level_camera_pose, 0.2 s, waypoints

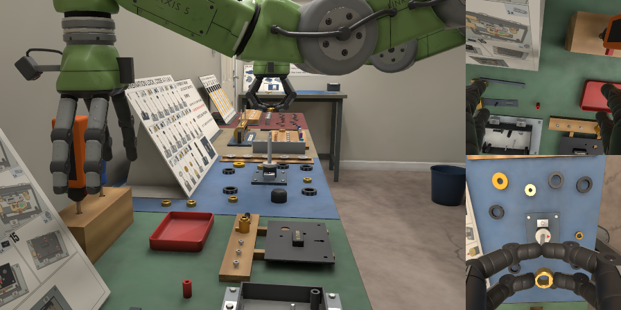R 98 130 1038, 0 100 -1, 99 0 -13, 0, tips 18 -8 130, 18 5 130, -18 17 130, -18 -17 130. L -169 129 497, 0 100 0, 4 0 100, 126, tips 18 74 147, 18 -74 147, -18 -74 147, -18 74 147. Base. Camera 306, 0 23 97, 100 1 0
R525532510500600499599500487000t500500500i500500500m500500500r500500500 L458532374500600500504500600126t500500500i500500500m500500500r500500500 B500500500

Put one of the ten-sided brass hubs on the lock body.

R524540510t500501499i500498499m500496499r500504499 L458532374501600500505500600126
